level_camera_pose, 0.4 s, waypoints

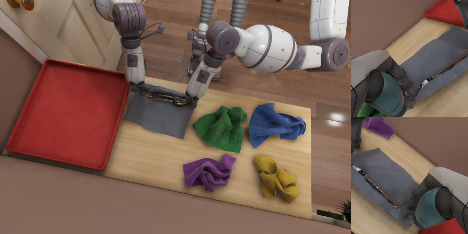R -115 711 353, 0 100 1, -7 1 -100, 0, tips 20 54 153, 31 62 155, 6 61 155. L 93 709 303, 0 100 1, 38 -1 92, 0, tips 21 -51 151, 30 -68 154, 6 -65 152. Base. Camera 765, 3 96 29, 100 -3 0
R471678338500600501493501400000t500500500i500500500m500500500 L523677326500600501538499592000t500500500i500500500m500500500 B500500500

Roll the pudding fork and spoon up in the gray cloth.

R470674336500600503493503400000t505527489i498484493m501491495 L523674323t503480492i499515494m500503499
